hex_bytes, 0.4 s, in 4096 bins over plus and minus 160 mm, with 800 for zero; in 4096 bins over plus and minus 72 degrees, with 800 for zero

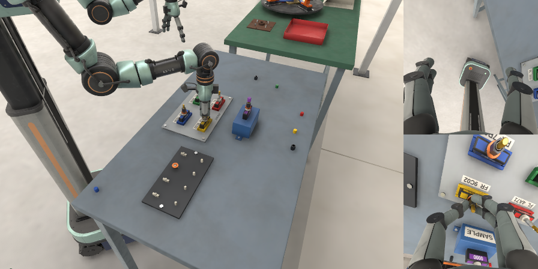R 9 626 741, 0 100 0, 2 0 100, 3, tips 0 -10 145, 12 9 146, -12 10 146. L -134 518 1212, 0 100 0, 61 0 -79, 126, tips 0 75 145, 12 -74 147, -12 -74 147. Base. Camera 1512, 0 70 71, 100 0 0

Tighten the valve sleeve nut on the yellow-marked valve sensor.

8127FE7FF803805D67FFF800800800800800800800800800800800800800800800000800800800800800800800800800800800800
